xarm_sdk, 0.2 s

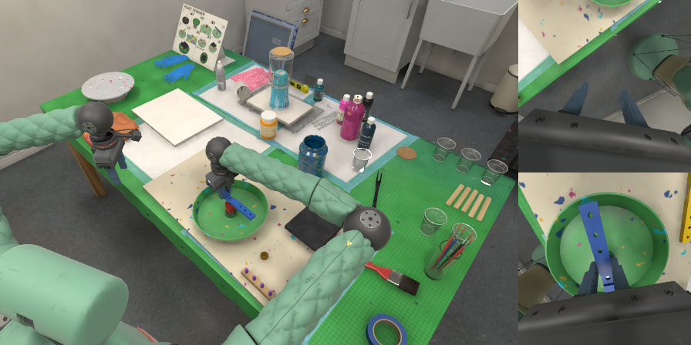R 683 29 136, 0 0 -100, 93 -37 0, 23. L 497 280 317, 0 -1 -100, -92 -39 0, 57. Base. Camera 8 -401 1061, 64 28 -72, 40 -92 0
right.set_servo_cartesian([683.2, 29.2, 135.9, -179.9, 0.2, 68.2])
right.set_gripper_position(180)
left.set_servo_cartesian([497.2, 280.4, 317.1, 180.0, -0.3, -66.9])
left.set_gripper_position(442)
base.move(0.0, 0.0, 0.0)

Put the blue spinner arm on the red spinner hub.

right.set_servo_cartesian([682.9, 29.1, 128.8, -179.9, 0.2, 68.2])
right.set_gripper_position(93)
left.set_servo_cartesian([497.3, 280.4, 316.9, 180.0, -0.3, -66.9])
